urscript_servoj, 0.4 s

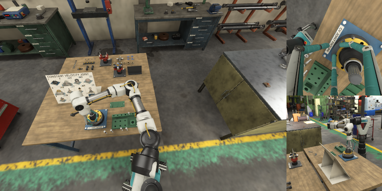R joints 91 62 -82 107 101 -90 116, 550 -287 92, -8 20 -98, 34 -92 -22, 35, tips 0 -23 200, 22 12 200, -21 12 200. Torso joints 314. Base. Head -76 56. Camera 50 -78 987, 13 -54 -83, -97 -24 0
servoj([1.5858, 1.0740, -1.4296, 1.8705, 1.7684, -1.5794, 2.0250])
rq_move(204)
set_thumb([0.000, -0.023, 0.200])
set_index([0.022, 0.012, 0.200])
set_middle([-0.021, 0.012, 0.200])
set_torso([0.314])
set_base([0.000, 0.000, 0.0000])
set_head([-1.3253, 0.9767])

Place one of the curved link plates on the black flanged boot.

servoj([1.5776, 1.0751, -1.4329, 1.8713, 1.7621, -1.5713, 2.0226])
rq_move(226)
set_index([0.002, 0.009, 0.195])
set_middle([-0.001, 0.009, 0.194])
set_base([0.000, 0.000, -0.0001])
